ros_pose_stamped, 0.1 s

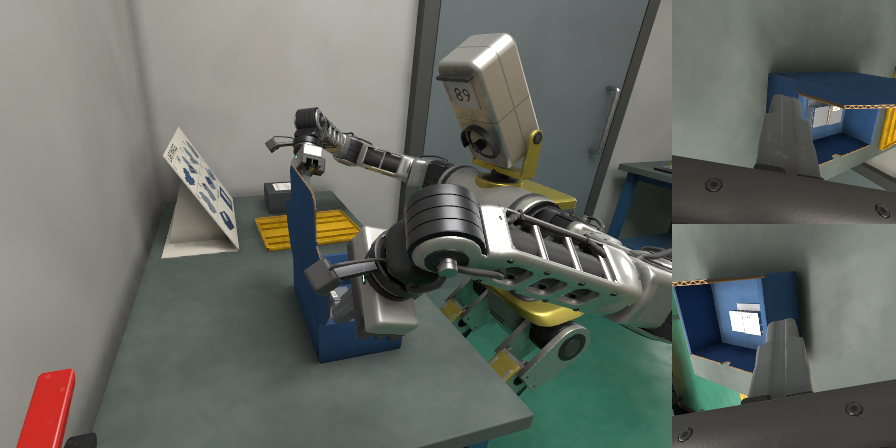R 481 -118 972, 22 57 -79, 11 -82 -56, 0. L 527 318 979, 21 -58 -79, -16 -81 56, 0. Base. Camera 661 690 1269, -29 -87 -39, -95 30 3
right_pose: {position: {x: 0.4809, y: -0.1177, z: 0.9719}, orientation: {x: -0.947, y: -0.021, z: -0.123, w: 0.296}}
right_gripper: {position: 0.0000}
left_pose: {position: {x: 0.5272, y: 0.3184, z: 0.9786}, orientation: {x: 0.944, y: -0.042, z: 0.124, w: 0.302}}
left_gripper: {position: 0.0000}
base: {forward: 0.0000, left: 0.0000, turn_left: 0.000}

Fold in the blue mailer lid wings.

right_pose: {position: {x: 0.5102, y: -0.1112, z: 0.9769}, orientation: {x: -0.947, y: -0.031, z: -0.127, w: 0.295}}
left_pose: {position: {x: 0.5273, y: 0.3139, z: 0.9786}, orientation: {x: 0.944, y: -0.042, z: 0.124, w: 0.302}}
base: {forward: -0.0001, left: -0.0001, turn_left: 0.000}
